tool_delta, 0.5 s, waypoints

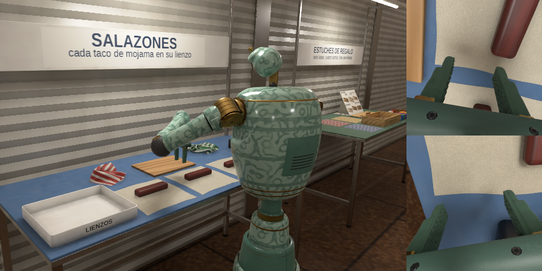R 355 543 1912, 1 100 0, -80 1 60, 72. L -106 540 1675, -1 100 0, 69 0 -72, 50. Base. Camera 643, 1 24 97, 100 -2 0

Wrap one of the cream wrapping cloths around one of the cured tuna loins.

R500500500 L577474499500500510500 B479530548
